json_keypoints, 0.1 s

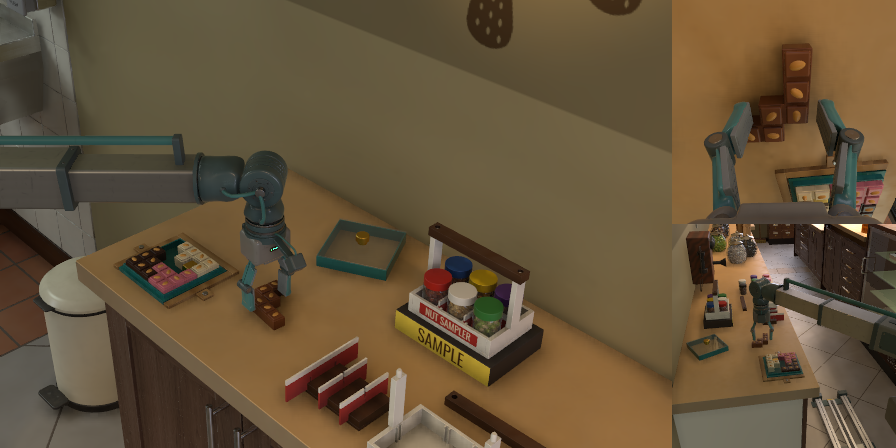R 669 541 31, 0 0 -100, -12 -99 0, 61. Base. Camera 1672 -304 1023, -59 60 -54, 70 71 2
{"arm": {"points": [668.9, 541.5, 151.2, 673.9, 581.4, 31.2, 664.3, 501.3, 31.3]}, "base": [0.0, 0.0, 0.000]}

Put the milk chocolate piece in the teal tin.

{"arm": {"points": [668.9, 541.5, 151.3, 672.7, 571.9, 31.2, 665.4, 510.7, 31.3]}}
